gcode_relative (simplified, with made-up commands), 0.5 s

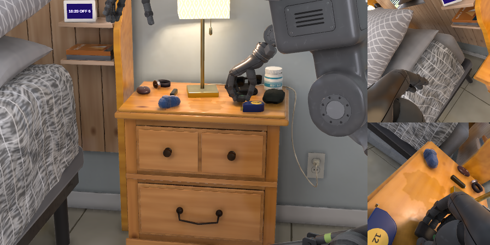R 459 -432 23, 0 0 -100, 92 40 0, 23, tips 16 27 124, 21 66 125, 4 66 125, -13 65 122, -28 62 109. L 599 -58 307, 0 0 -100, -100 0 0, 96, tips 15 12 123, 21 -106 124, 4 -106 125, -13 -107 122, -28 -104 102. Camera -396 1256 549, 51 -80 -31, -84 -53 0

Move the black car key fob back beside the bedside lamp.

T1 G91 G1 X58.8 Y21.3 Z3.8 A0.0 B0.0 C2.4 S8.7
T1 M100 (thumb) -0.9 0.0 0.1
T2 G91 G1 X0.4 Y0.3 Z-0.3
